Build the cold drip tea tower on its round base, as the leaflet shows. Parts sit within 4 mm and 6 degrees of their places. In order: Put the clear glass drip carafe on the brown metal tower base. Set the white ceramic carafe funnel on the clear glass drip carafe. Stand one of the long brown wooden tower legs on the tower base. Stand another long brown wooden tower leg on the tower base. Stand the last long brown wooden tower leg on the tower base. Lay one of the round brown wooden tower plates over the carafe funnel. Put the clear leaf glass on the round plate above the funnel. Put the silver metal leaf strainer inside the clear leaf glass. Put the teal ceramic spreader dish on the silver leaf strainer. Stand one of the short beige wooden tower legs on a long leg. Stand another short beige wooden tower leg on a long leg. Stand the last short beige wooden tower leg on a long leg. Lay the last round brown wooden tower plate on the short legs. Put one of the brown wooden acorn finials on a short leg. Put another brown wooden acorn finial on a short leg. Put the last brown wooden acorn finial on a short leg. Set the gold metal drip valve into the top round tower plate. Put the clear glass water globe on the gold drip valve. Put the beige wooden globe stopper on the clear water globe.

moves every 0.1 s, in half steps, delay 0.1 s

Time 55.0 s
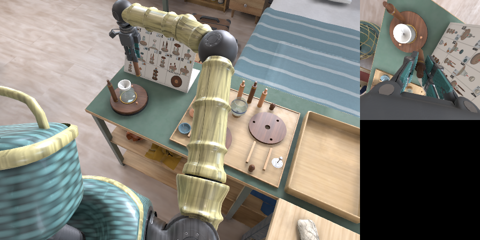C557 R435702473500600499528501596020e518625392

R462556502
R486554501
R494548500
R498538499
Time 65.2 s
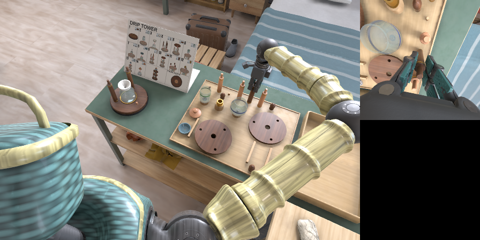C557 R588732450500600500552500586021e611639337

hold
R498494499
R498488499
R497476500
R497462500
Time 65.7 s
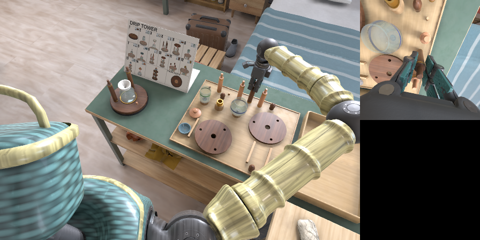C557 R588731450500600500552500586021e611638337

R498442499
R498424499
R496410499e503478487
R493400499
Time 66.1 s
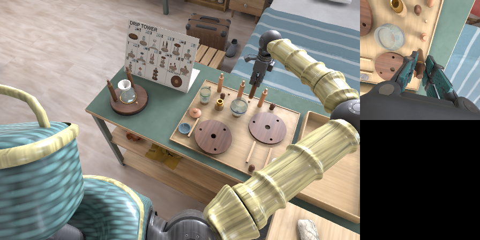C557 R588717450500600500552500586021e612633334

R488394498
R482392500
R472396500
R459410499
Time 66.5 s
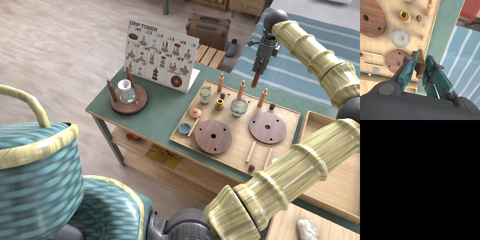C557 R585694450500600500552500586021e611625333

R437442497
R417474496
R405496498
R400510497500500500500
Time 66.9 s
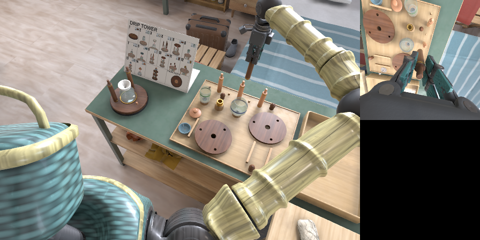C557 R570683449500600500552500586021e607620336

R395514495
R390516494e474496533
R389514495
R390514497
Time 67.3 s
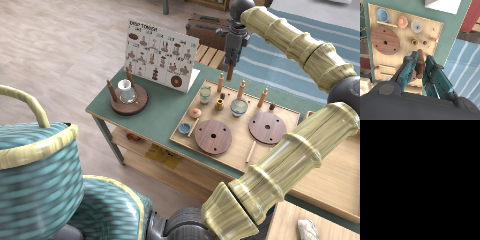C557 R547687448500600500552500585021e601618343

R390514497
R389516495
R390514497
R390514497
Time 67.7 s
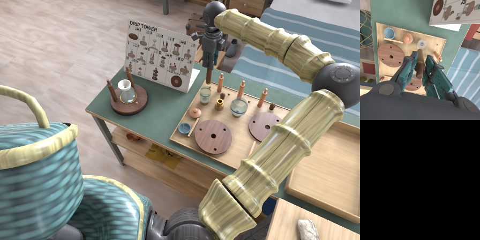C557 R523690448500600500552500586021e591615353

R392514495
R392514495e446494546
R390516494e442498548
R389516495e439498548
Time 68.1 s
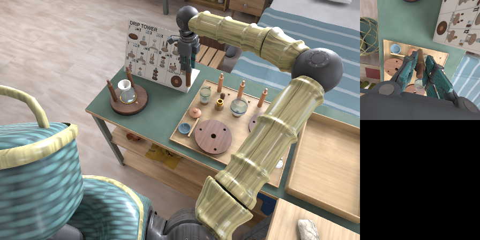C557 R498694447500600500552500585021e579613363

R390514497e434496547
R392514495e431498544
R392516495e427498543
R393514496e426500542
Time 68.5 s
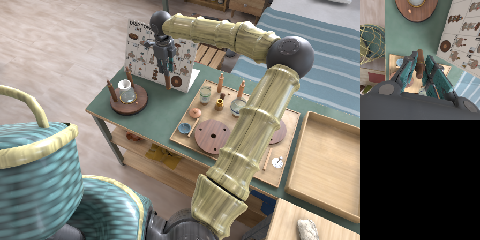C557 R477697446500600499552500586021e567613371

R392514498e424502541
R392516495500500500500e420506540
R397522495
R406528497
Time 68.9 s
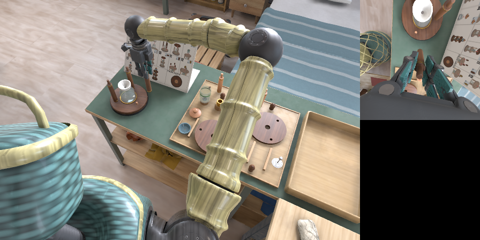C557 R450701445501600499552501585021e545614382

R432542497
R457556498
R482556500
R494550500
